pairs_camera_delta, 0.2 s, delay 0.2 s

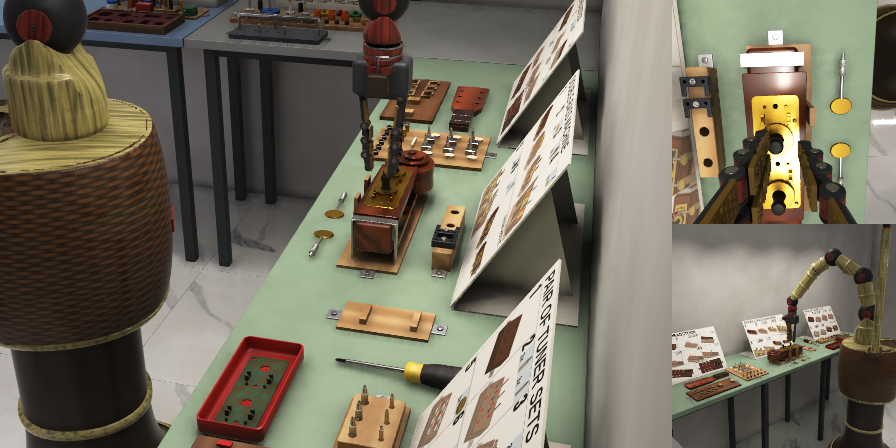R 77 -110 1551, 1 88 47, -97 -11 22, 28. Camera 779, 0 -88 -47

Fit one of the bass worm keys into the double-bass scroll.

position x=-71 y=+3 z=+4 rotation rx=+0.0 ry=+0.0 rz=+0.1 grip=+18
